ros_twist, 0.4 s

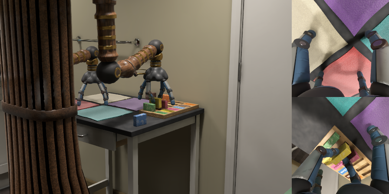R 496 -174 892, 0 -1 -100, 100 -1 0, 16, tips 0 -18 178, 115 0 177, 0 17 178, -116 0 177. L 428 253 843, 0 0 -100, 0 -100 0, 195, tips 0 110 179, 110 0 179, 0 -110 179, -110 0 179. Base. Camera -1085 -1470 1327, 74 64 -20, 65 -76 0

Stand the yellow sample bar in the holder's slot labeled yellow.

right_twist: {linear: {x: -0.001, y: 0.000, z: -0.014}, angular: {x: 0.00, y: 0.00, z: 0.00}}
right_gripper: {position: 0.001}
right_thumb: {thumb_x: 0.000, thumb_y: 0.002, thumb_z: -0.003}
right_index: {index_x: 0.000, index_y: 0.000, index_z: 0.000}
right_middle: {middle_x: 0.002, middle_y: 0.001, middle_z: 0.002}
right_ring: {ring_x: 0.000, ring_y: 0.000, ring_z: 0.000}
left_twist: {linear: {x: 0.000, y: 0.000, z: 0.000}, angular: {x: 0.00, y: 0.00, z: 0.00}}
left_gripper: {position: 0.195}
left_thumb: {thumb_x: 0.000, thumb_y: 0.000, thumb_z: 0.000}
left_index: {index_x: 0.000, index_y: 0.000, index_z: 0.000}
left_middle: {middle_x: 0.000, middle_y: 0.000, middle_z: 0.000}
left_ring: {ring_x: 0.000, ring_y: 0.000, ring_z: 0.000}
cmd_vel: {linear: {x: 0.000, y: 0.000}, angular: {z: 0.000}}
